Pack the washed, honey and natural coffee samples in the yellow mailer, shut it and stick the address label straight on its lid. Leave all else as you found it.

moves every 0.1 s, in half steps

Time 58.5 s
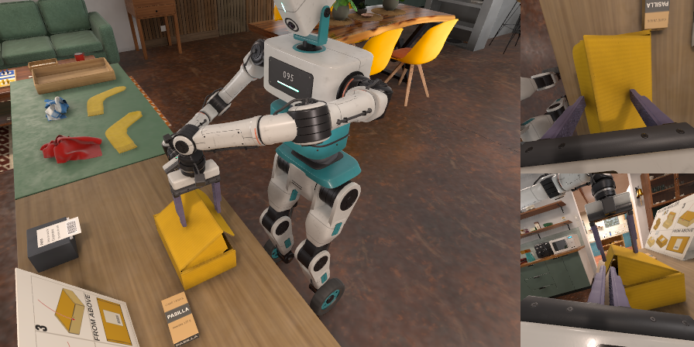C537 R449671457552500415422541452008e453656575 L456673423501600500415501447094e526584407

R481500533 L491504492
R487500519 L494506496
R494498508 L497506497
R498500501
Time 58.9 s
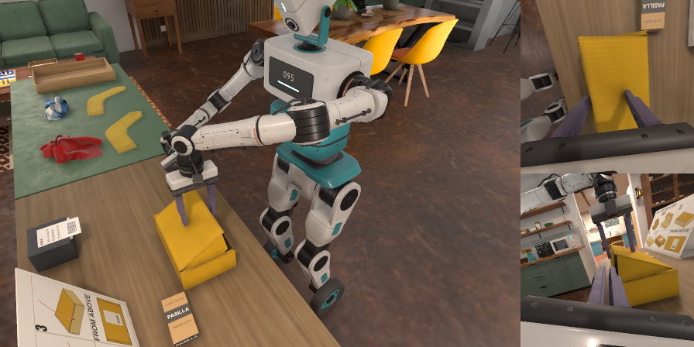C537 R447670461552500415422541452008e453654579 L455673422500600499415500448076e525585408

hold
hold
hold
R469498489503512484532 L497508497502500499497
R438496478507526468500 L497510497502500499495
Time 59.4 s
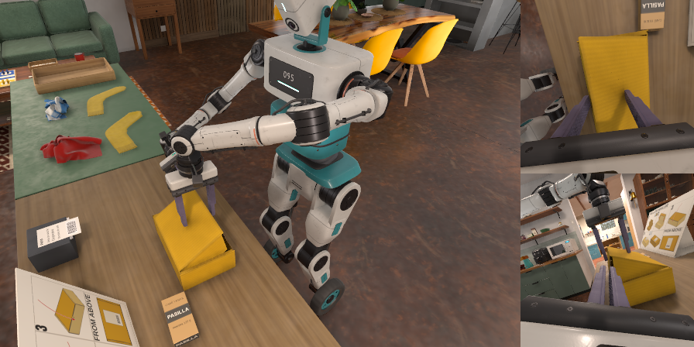C537 R442670459547498412423548458008e453655578 L454673422500600500415500448076e525585408

R417494470507536458500e506506498 L497512499
R405492468508542453500 L502514499501498497497
R401494467509542451500 L503516501
R398494466509542449500 L503518501
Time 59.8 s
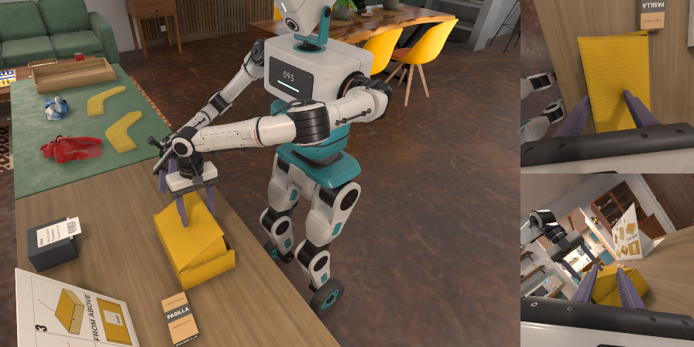C537 R422668452516492402437576484040e454656577 L454674422499600499415499447072e525585408

R398492466509544449500 L504518501
R400492465509544451500 L504518501501500497503
R400494465509544451500 L507520502
R400492465509544449500 L508522504503500497514
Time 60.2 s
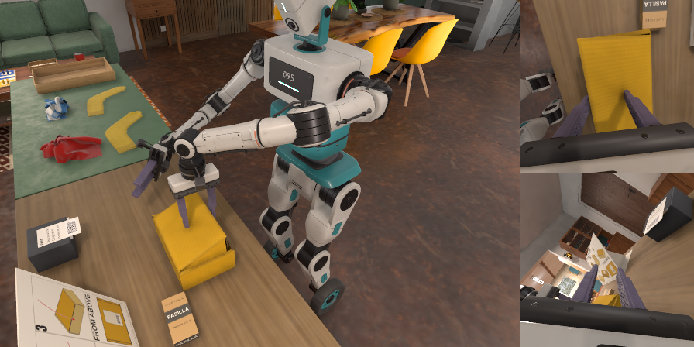C537 R400667444482499402469595505040e452655574 L455676423498600499415498447073e526586407

R400492465509544449500 L513524506
R400492465509544451500 L515524508503500497516
R400492465509542451500 L516522510
R402494469510540453500 L515528508
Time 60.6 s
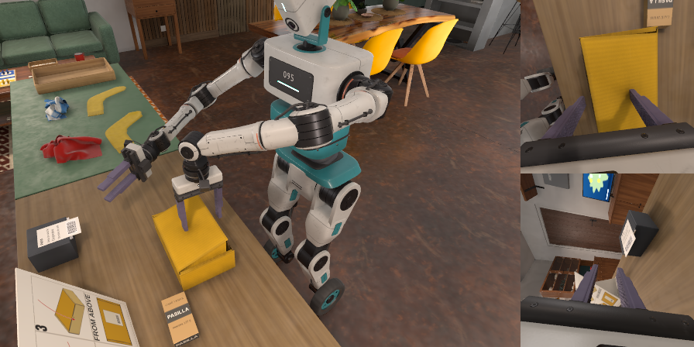C537 R378664436455517413511598514040e440643565 L457678424497600499415497447097e527586406

R414496475508530468500 L515534508
R435498481505516484500 L515542508
R465500488 L515546508
R487502494 L515550508
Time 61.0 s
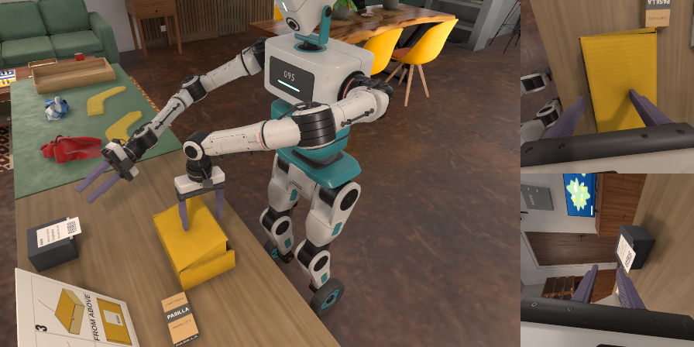C537 R367663434448525418524596515040e433631555 L457679424494600497415493447096e528586405

R496506495502500499500
hold
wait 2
R495504497
hold
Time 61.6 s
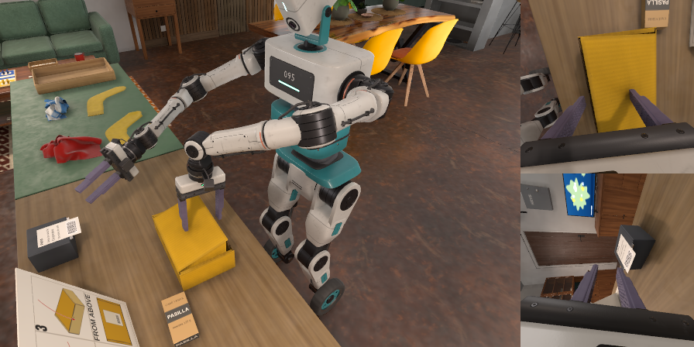C537 R367663433448526419524596515040e433630554 L457679424493600496416492447096e528586405

R511504513503500501510 L513536506
R536504539505498503500 L507514502
R560502562516494510500 L502500499510500484490
R580498577530488522500 L500492500
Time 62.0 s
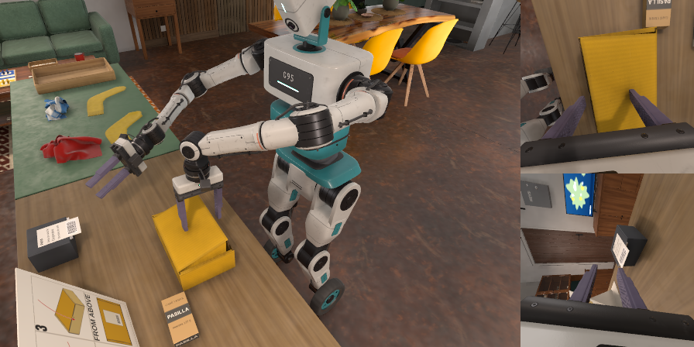C537 R374663442448529419520596521051e432629566 L456678424497600498415497447095e527586406

R595498580541484529500 L497492499
R604498574544482532500 L493494498
R611502563544482532500 L492498494
R617504550544482532500 L494500494
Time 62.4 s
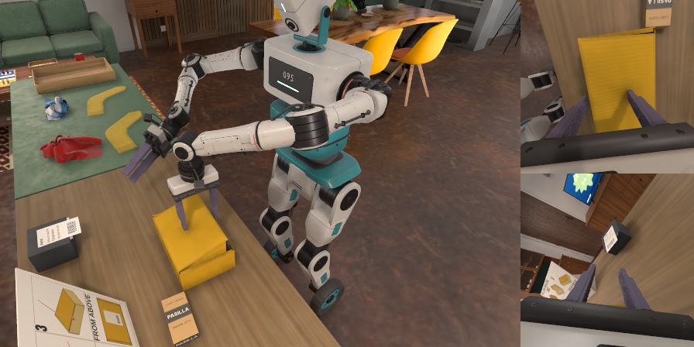C537 R397663458449542424494586551050e431617582 L455677423500600501415501447086e525587407

R620504541544482532500 L494496496
R622504538546484531500 L495492497
R624504533546484531500 L495486497
R625504529544484532500 L495482497
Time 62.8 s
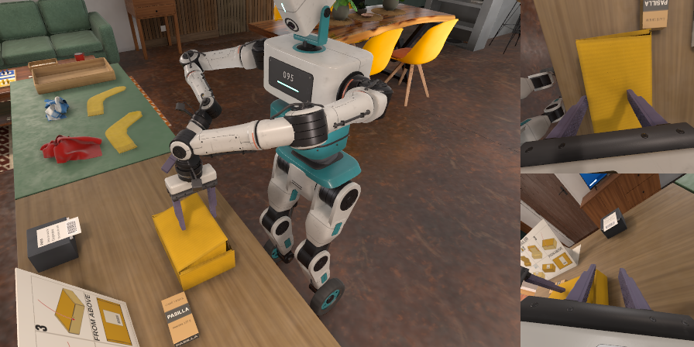C537 R424663467447553434468560574050e429614579 L454675422500600500415501447086e525587408

R626506514544482532500 L494480496
R626506493546482531500 L492478496
R615510467546484531500 L492480496
R602512438543484530500 L494482496
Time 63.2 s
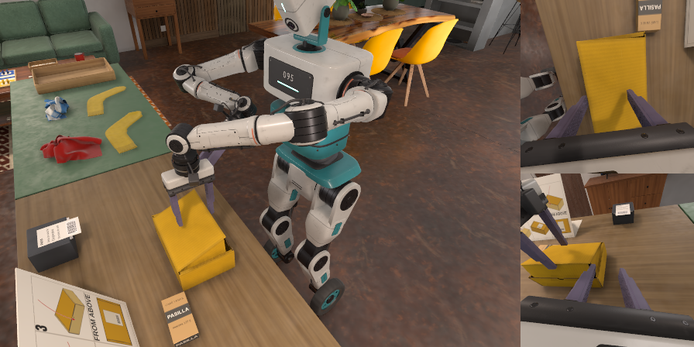C537 R450665466441560446448523582050e430619546 L453670421500600500415501447086e524585409

R585512426536488526500 L502482499500500500514
R563508433522492516500 L513486506
R539506452511496507500 L523490507498500501540
R516504478503498501500 L533492504498500501540e528478483
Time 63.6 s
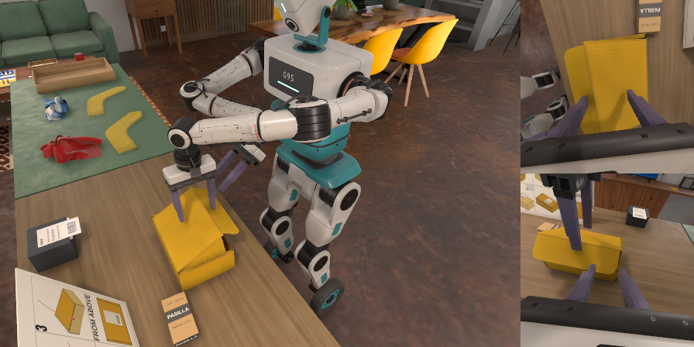C537 R464667452435561454441499581050e442621518 L455667422500600500415500447088e527583407

R504502494 L542494486500500500540e536480476
L545494464
L543496450
L538500448
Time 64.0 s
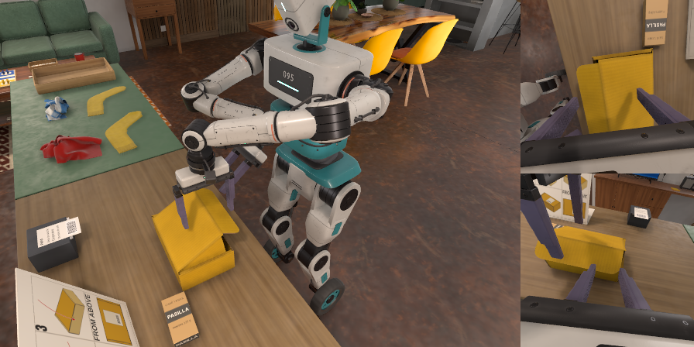C537 R465667451436561453441499581050e442621518 L464666417500600500415500447127e536579401

L527500460
L513500481
hold
hold
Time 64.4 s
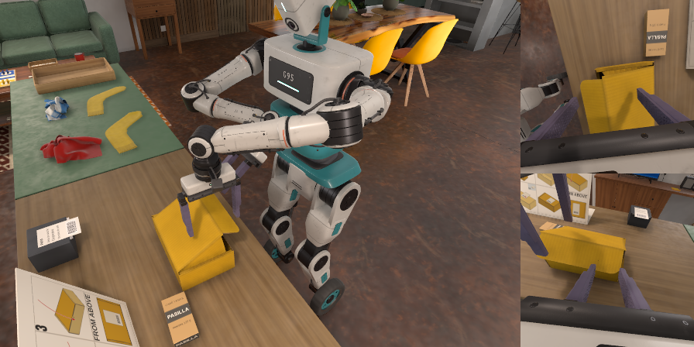C537 R465667451436561453441499581050e442621518 L468666410500600500415500447128e540580398

hold
hold
L510508505493500511500
L520516510485500524500
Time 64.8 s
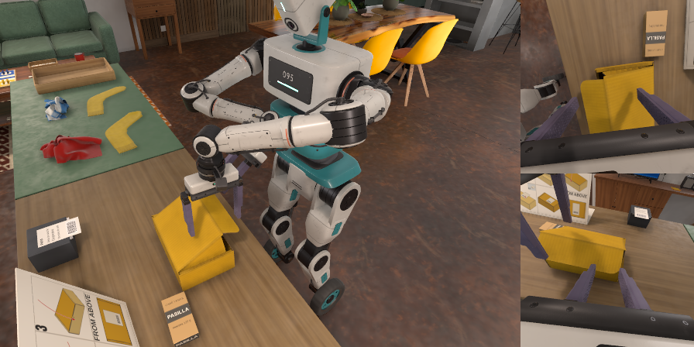C537 R465667451436561453441499581050e442621518 L470667411494600496415493447128e542579398

L516518510482500529500
L503520503482500529500
L495516497484500528500e525490494
L490508495485500526500
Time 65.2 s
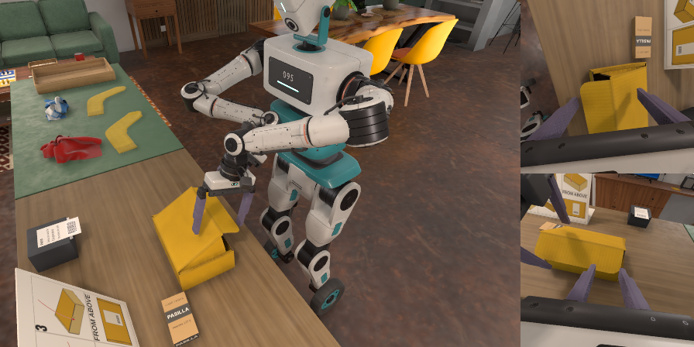C537 R465667451436561453441499581050e442621518 L470671411472595483420467450128e551576395

L487498494487500519500
L485488492492500513500
L489480493496500508500
L492474494
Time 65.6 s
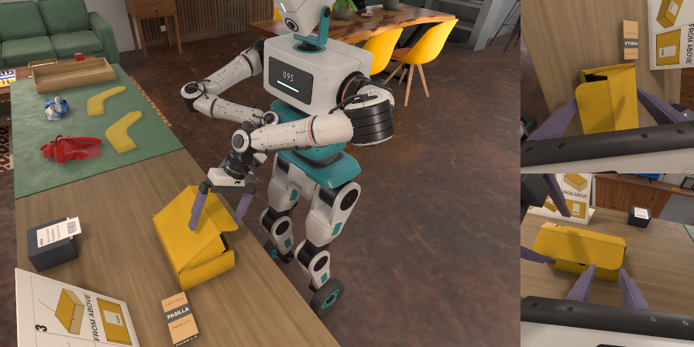C537 R465667451436561453441499581050e442621518 L468667410464591478423458452128e553575394

L491470492
L489466493
L487464494
L487466492
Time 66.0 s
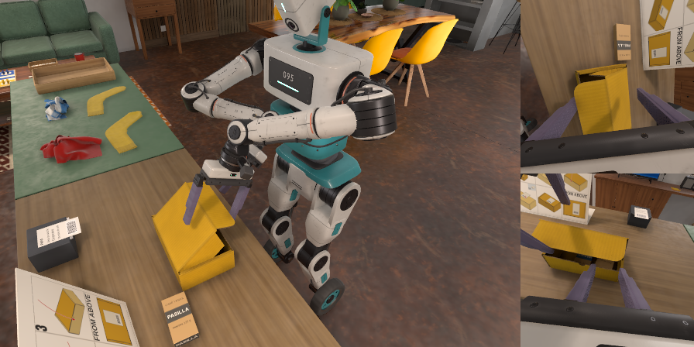C537 R465667451436561453441499581050e442621518 L465660408464591478423458452128e554573395

L487468492
L487474494
L492484494
L494490496
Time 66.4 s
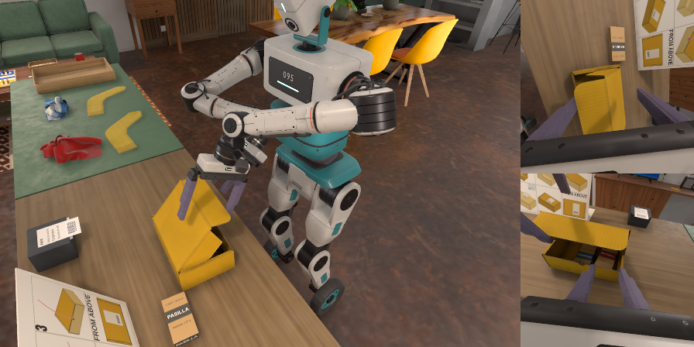C537 R465667451436561453441499581050e442621518 L463655407464591478423458452128e554571395

L497494497
hold
hold
hold
R484514488501504502524
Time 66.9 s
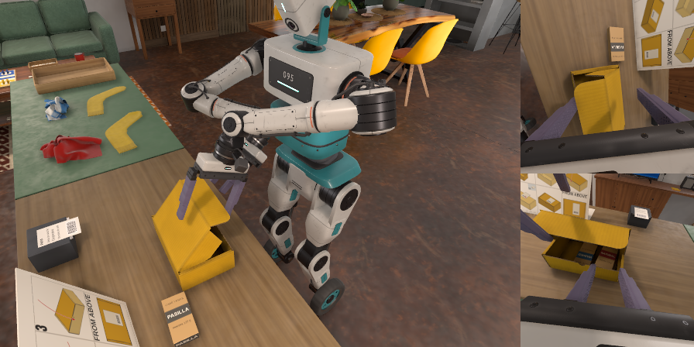C537 R465667451436561453441499580050e442621518 L463654407464591478423458452128e554571396

R467530475499508503500
R457542464497512503500
R451550459497512503500
R449550460499512503500
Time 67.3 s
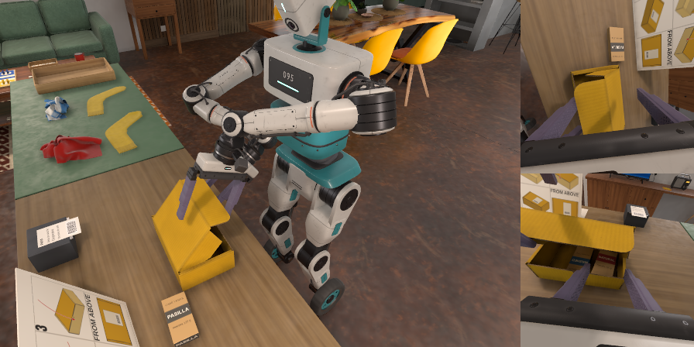C537 R457674445431559457447499585074e444624517 L463654407464591478423458452128e554571395

R452546461497512503500
R459542465497510503500
R464536472498508501500
R467530475498504501500
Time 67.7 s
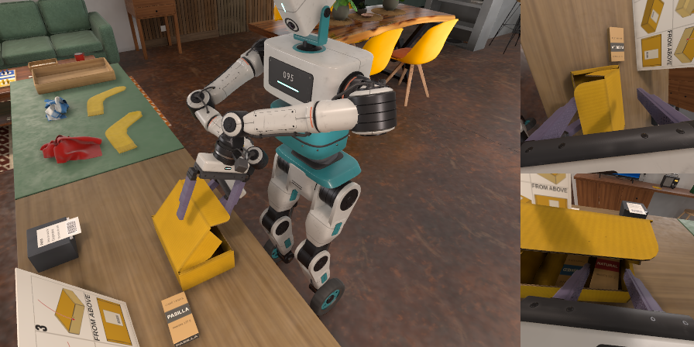C537 R447684437426557463454499589074e447628515 L463654407464591478423458452128e554571396

R468526479500502500494
R474522483
R478516484
R484512488
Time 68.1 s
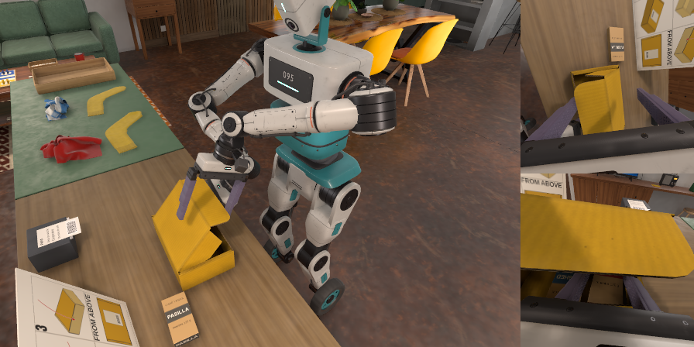C537 R440690432426557464456499590068e448629514 L463654407464591478423458452128e554571396

R491508492
R496504495
R499502498
hold
hold
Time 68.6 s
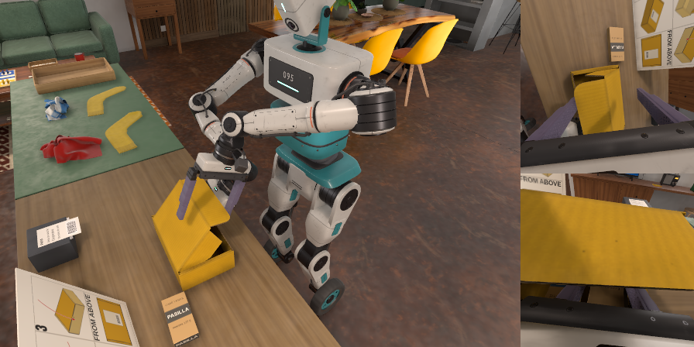C537 R438691431426557464456499590068e448629514 L463654407464591478423458452128e554571396

hold
R500502500
hold
R500502500
R500502500
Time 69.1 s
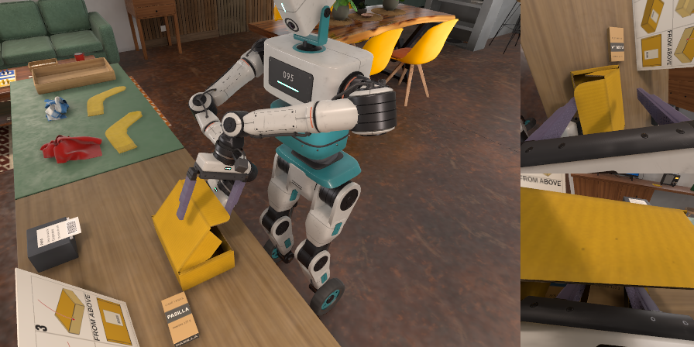C537 R438692431426557464456499590068e449629514 L463654407464591478423458452128e554571396

R500504500
R500502500500500500490
hold
R500500500
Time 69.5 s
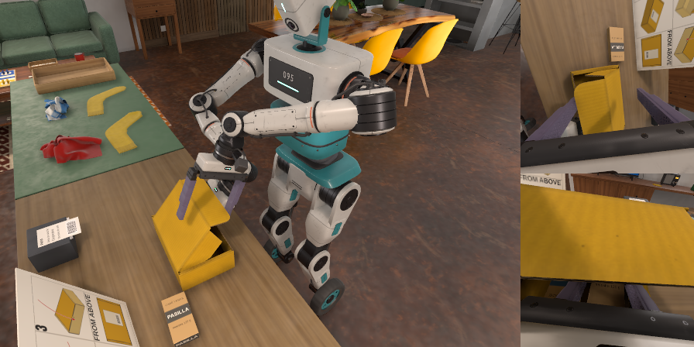C537 R438692431426557464456499590067e449630514 L463654407464591478423458452128e554571396

hold
hold
R500502500
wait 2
R500504500
hold
R497504499
R495502497
R492502494
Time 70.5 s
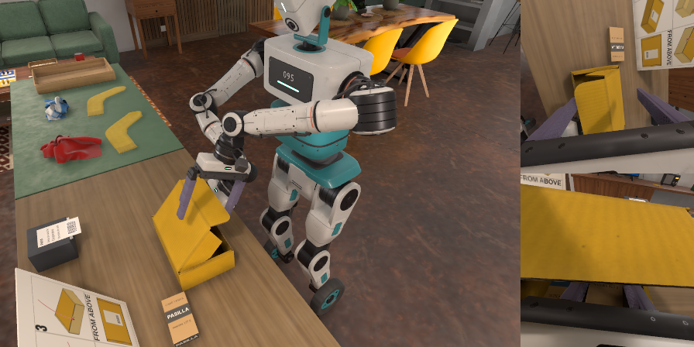C537 R438692430426557464456499590062e449630514 L463654407464591478423458452128e554571396

R487502492
R486502490
R486502490
R489504493
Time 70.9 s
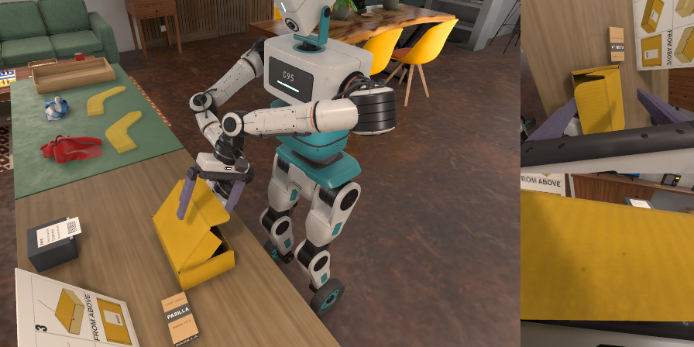C537 R436692428426557464456499590062e449629514 L463654407464591478423458452128e554571396

R492504494
R492504496
hold
R496502501500500500500
hold
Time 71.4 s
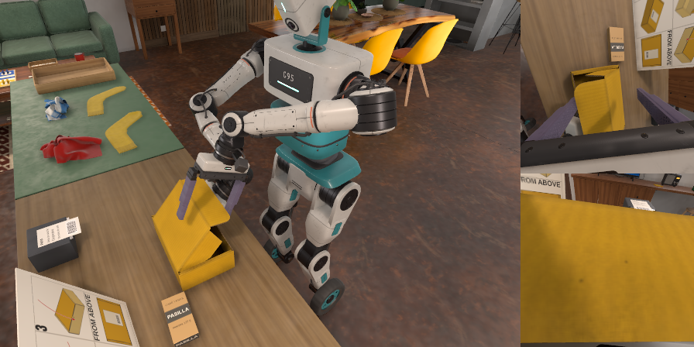C537 R435692428426557464456500590062e449629514 L463654407464591478423458452128e554571396

hold
R498504501500500500510
R498504501500500500509
hold
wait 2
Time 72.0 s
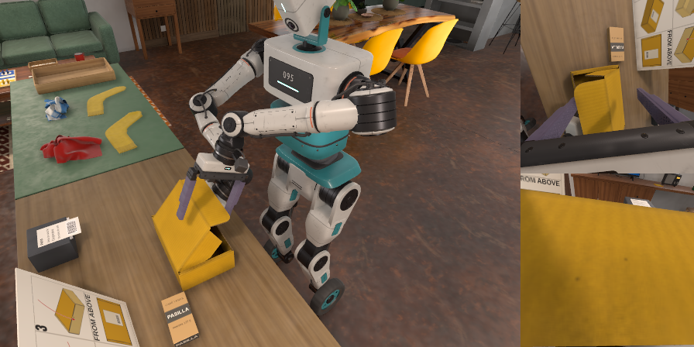C537 R435693428426557464456499590071e449629514 L463655407464591478423458452128e554571396

hold
R503494501
R505488503
R520476508
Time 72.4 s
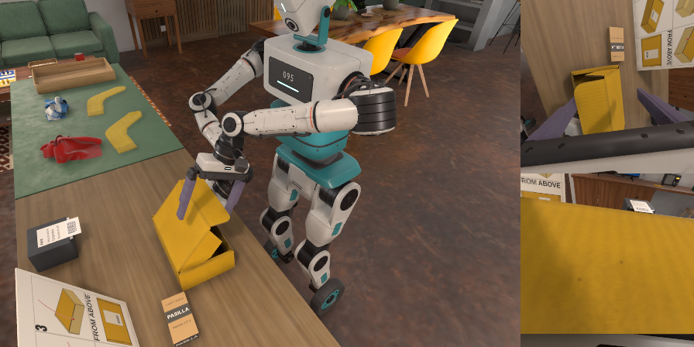C537 R436691429426557464456500590071e448629514 L463654407464591478423458452128e554571396

R540464519
R560454529
R572446535
R569442545502494499490
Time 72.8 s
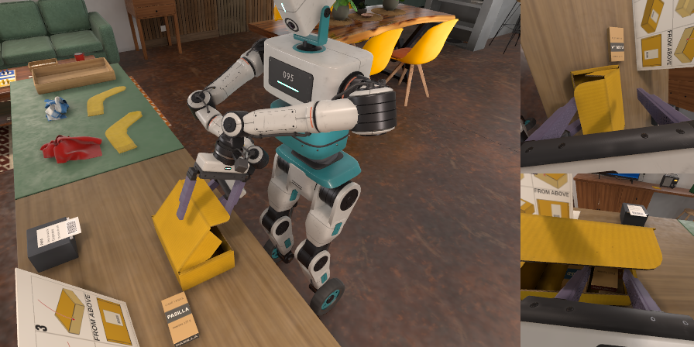C537 R450680435427557463454500589071e448627513 L463654407464591478423458452128e554571395

R556446557503482497500
R543454562503476497500
R535460556503478497500
R527470544505482496500
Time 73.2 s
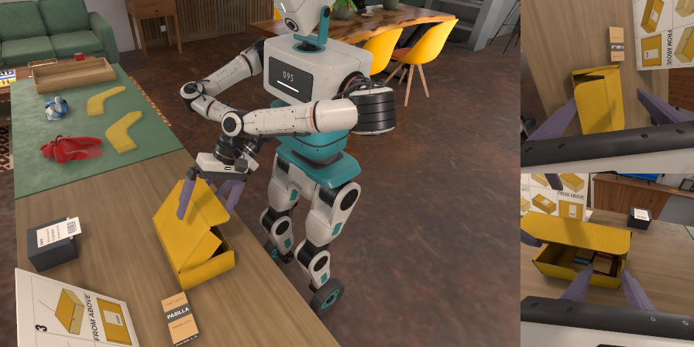C537 R459670448436560452440500580061e441622520 L463654407464591478423458452128e554571395

R518478530503488497500
R510488518502494499500
R504496507
hold
